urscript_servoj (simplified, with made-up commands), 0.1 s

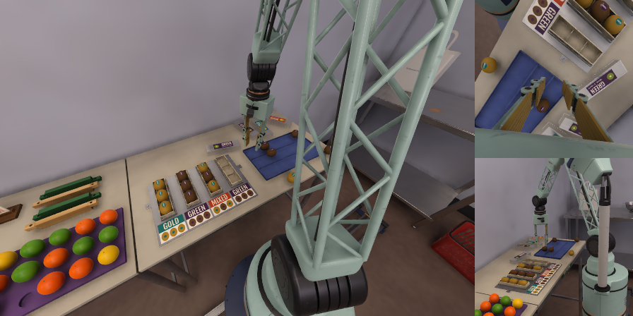R joints 22 18 129 2 33 38, 530 -191 982, 0 2 -100, 88 48 1, 48. Torso joints 63. Base. Head -30 46. Camera 50 170 1493, 60 -35 -72, -50 -87 0
servoj([0.3785, 0.3216, 2.2558, 0.0362, 0.5723, 0.6661])
rq_move(185)
set_torso([0.063])
set_base([0.000, 0.000, 0.0000])
set_head([-0.5219, 0.8035])

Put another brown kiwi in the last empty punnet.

servoj([0.4225, 0.3468, 2.2121, 0.0030, 0.5829, 0.8071])
